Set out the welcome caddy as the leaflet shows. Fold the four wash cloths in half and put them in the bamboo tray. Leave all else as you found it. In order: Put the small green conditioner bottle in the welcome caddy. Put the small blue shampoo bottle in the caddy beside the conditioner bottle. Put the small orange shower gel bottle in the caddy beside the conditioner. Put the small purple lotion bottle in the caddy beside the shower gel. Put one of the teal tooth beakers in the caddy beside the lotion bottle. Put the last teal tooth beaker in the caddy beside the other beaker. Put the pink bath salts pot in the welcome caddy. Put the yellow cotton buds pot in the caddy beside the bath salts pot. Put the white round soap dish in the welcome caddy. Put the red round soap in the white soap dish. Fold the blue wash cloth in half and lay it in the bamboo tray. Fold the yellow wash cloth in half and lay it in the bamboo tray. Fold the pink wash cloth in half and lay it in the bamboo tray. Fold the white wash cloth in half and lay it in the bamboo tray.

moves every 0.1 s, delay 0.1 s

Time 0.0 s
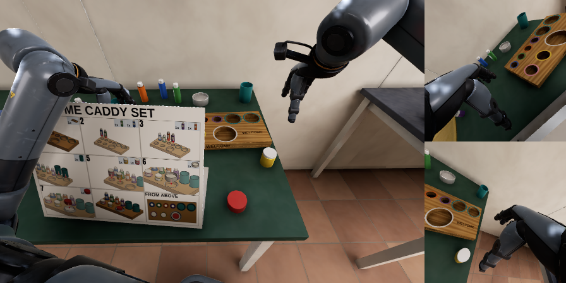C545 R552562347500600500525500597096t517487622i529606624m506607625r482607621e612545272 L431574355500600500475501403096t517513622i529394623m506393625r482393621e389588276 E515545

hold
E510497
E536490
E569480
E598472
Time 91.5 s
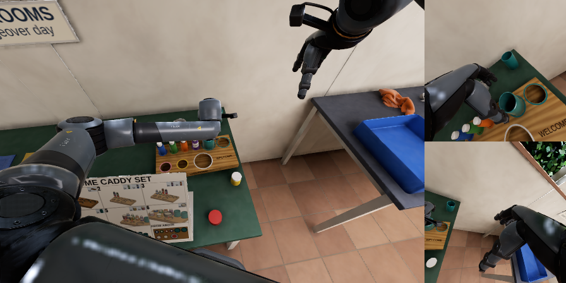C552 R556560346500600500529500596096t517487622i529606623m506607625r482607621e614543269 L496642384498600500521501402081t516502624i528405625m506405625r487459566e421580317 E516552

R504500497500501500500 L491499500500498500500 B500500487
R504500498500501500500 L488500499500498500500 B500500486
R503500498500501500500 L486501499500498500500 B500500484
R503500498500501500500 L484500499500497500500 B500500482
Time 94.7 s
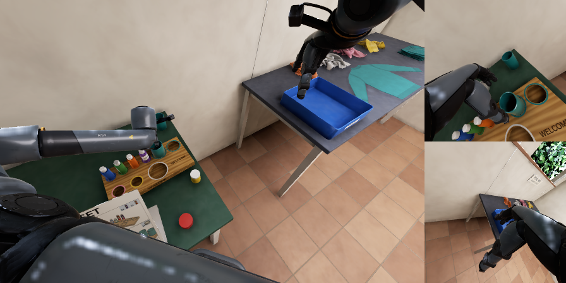C552 R556560347500600499528500596096t517487622i529606623m506607625r482607621e614543270 L434642372498600500556501417081t516502624i528405625m506405625r487459566e387560292 E516552

hold
hold
hold
L499500506500502500500m500499500
L499501514500503500500
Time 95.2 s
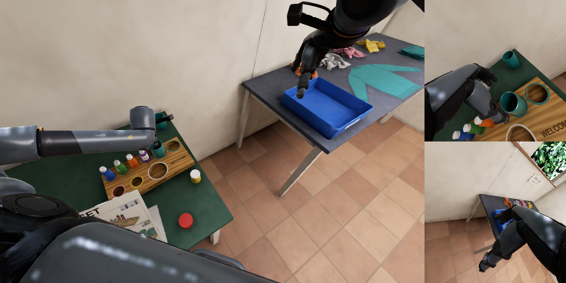C552 R555560347500600500528500596096t517487622i529606623m506607625r482607621e613543270 L433642371498600500556501417081t516502624i528405625m506405625r487459566e386560292 E516552

L498501523500505499500
L497501529500507499500i500499500
L497501534500508500500
L497501537501509500500
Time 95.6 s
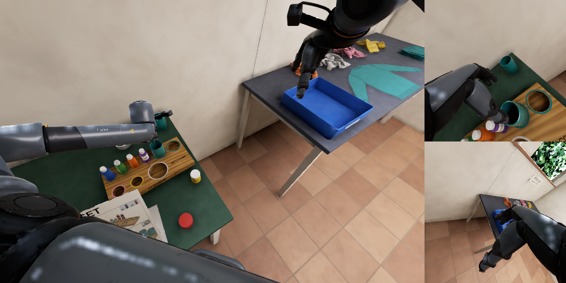C552 R555560347500600500528500596096t517487622i529606623m506607625r482607621e613543270 L432642382499600499549500413081t516502624i528405625m506404625r487459566e389563296 E516552

L497501539501509499500
L496502539501509499500t500501500m500499500
L497502540501509499500
L496502539501509500500e518506519
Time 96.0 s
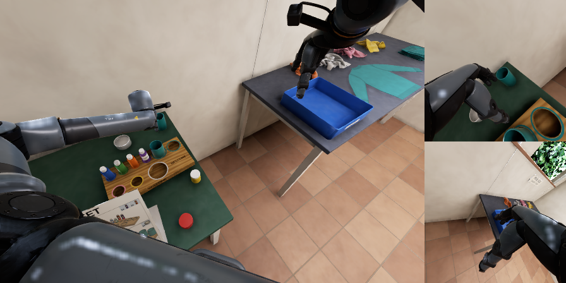C552 R555560347500600500528500596096t517487622i529606623m506607625r482607621e613543270 L431643397499600500538500408082t516503624i528404625m506404625r487459566e393567300 E516552

L495502538501509500500
L494503537501508499500
L493507532500506499500
L491510527
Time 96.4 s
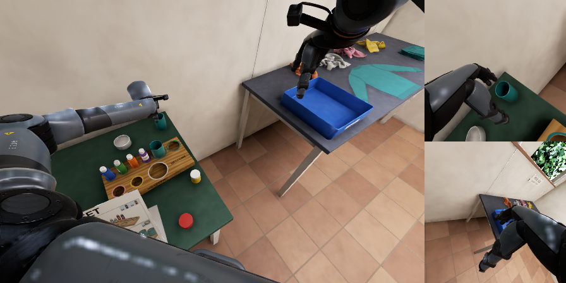C552 R555560347500600500528500596096t517487622i529606623m506607625r482607621e613543270 L428644415500600500525500403083t516503624i528404625m506404625r487459566e404571310 E516552

L491511519
L493509513501500501500
L496505506
L498501501501500500500
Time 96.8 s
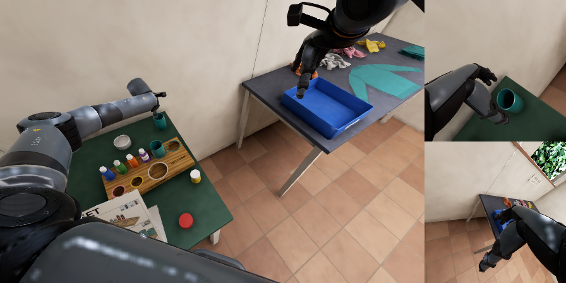C552 R555560347500600500528500596096t517487622i529606623m506607625r482607621e613543270 L425648422500600499523499403083t516503624i528404625m506404625r487459566e411574313 E516552

hold
hold
L500506500
L501513501
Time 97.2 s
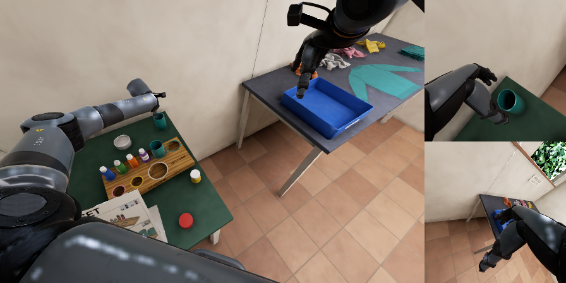C552 R555560347500600500528500596096t517487622i529606623m506607625r482607621e613543271 L425649423500600500523500403083t516503624i528404625m506404625r487459566e411574314 E516552

L501519500t501499500
L501522500t501500500
L500523500t500499500m500501500
L501523500
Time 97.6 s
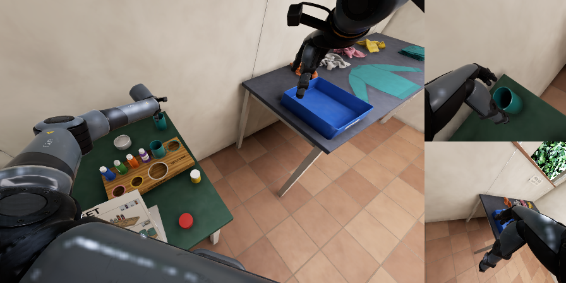C552 R555560347500600500528500596096t517487622i529606623m506607625r482607621e613543270 L425656423500600500523500403082t517503624i528404625m506404625r487459566e415578314 E516552

L501520500
L501515500
L500507500
L500502500
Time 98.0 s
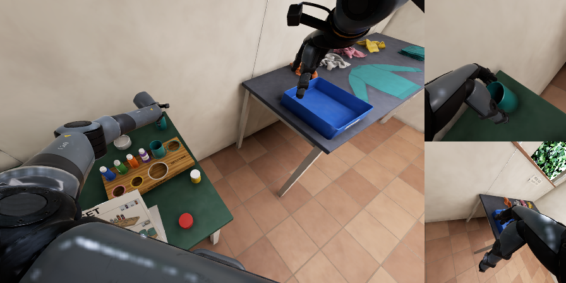C552 R555560347500600500528500596096t517487622i529606623m506607625r482607621e613543270 L426665423500600500523500403081t517502624i528404625m506404625r487459566e421583315 E516552

hold
hold
Lt500498500i500503500m500502500
Lt500492500i499509500m500508500
Lt500489500i499512500m500511500
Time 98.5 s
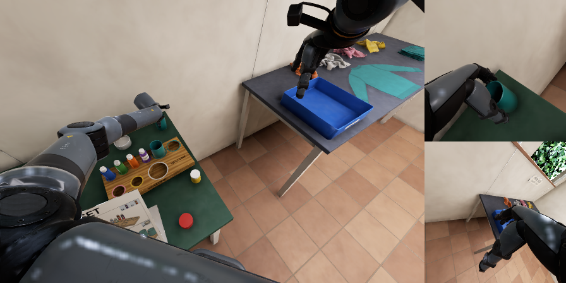C552 R555560347500600500528500596096t517487622i529606623m506607625r482607621e613543270 L426665423500600500523500403078t517501624i528406625m506406625r487459566e422583315 E516552

Lt500489500i499512500m500511500
Lt500489500i499511500m500512500
Lt500492500i500505500m500505500
Lt500502500i500501500
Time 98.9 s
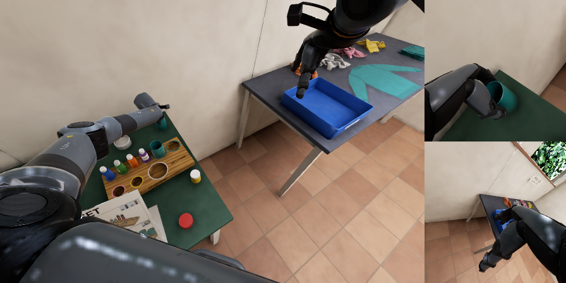C552 R555560347500600500528500596096t517487622i529606623m506607625r482607621e613543270 L426665423500600500523500403054t516490624i527419625m506420625r487459566e422583315 E516552

Lt501497500i500502500m500501499
Lt501492500i500504500m500504499r500500497
Lt501487499i500506500m500505499
Lr500500497
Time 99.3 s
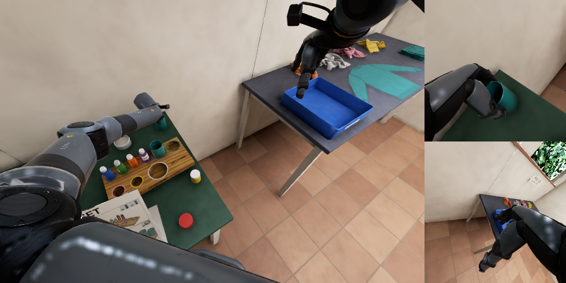C552 R555560347500600500528500596096t517487622i529606623m506607625r482607621e613543270 L426665423500600500523500403053t517489624i527419625m506420625r487459564e422583315 E516552

Lt501488499i499507499m500506499r500500497
Li499508499r500500497
Lr500500497
Lr500500497
